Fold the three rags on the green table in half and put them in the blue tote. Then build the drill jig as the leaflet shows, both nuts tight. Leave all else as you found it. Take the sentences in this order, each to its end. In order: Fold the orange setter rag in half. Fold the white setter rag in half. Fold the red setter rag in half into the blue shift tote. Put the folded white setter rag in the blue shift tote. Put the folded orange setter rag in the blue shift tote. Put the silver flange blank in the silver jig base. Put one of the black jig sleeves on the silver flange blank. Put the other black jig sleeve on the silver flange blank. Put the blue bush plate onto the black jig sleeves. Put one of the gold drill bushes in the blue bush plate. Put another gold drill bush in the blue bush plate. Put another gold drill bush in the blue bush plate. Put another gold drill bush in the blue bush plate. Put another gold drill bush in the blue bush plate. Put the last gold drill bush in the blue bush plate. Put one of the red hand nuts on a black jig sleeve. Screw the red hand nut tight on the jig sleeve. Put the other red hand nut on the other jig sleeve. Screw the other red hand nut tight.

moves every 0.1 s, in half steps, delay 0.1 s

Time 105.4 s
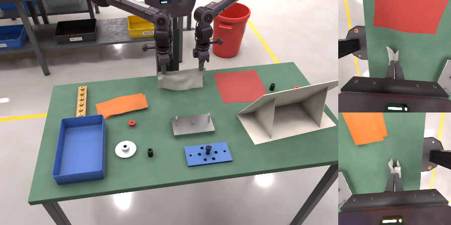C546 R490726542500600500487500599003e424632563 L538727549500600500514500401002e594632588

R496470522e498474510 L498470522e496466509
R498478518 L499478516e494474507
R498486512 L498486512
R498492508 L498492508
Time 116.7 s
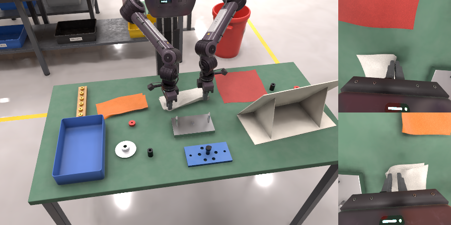C546 R496753504500600501469499595015e456650559 L542751518500600500514500401002e574646577

R501502496498498500500
R498502498
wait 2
R498498500 L500500502500500500523
R498496500e504510501
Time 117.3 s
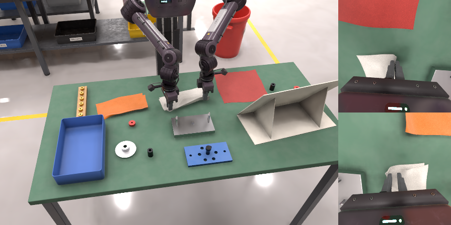C546 R497753504500600500468500595015e457650560 L542751518500600500514500401002e574646577

R498494500e504512499
R497492504e504514499 L500496502
R497492504e506510499
R497492505500500500504e505508503 L500494502500500500516
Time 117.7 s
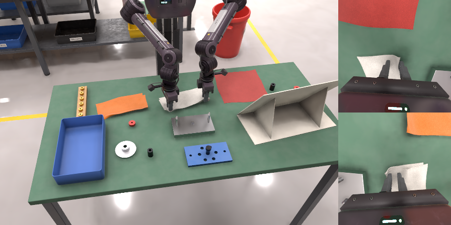C546 R497753503500600500468500595015e456651559 L542751518500600500514500401025e574646577

R499478506 L500488500
R499464506500500500516 L501478496500500500514
R497456514500502500500 L500466502e498480500
R496452522500506500526 L498454510500500500503e504472503
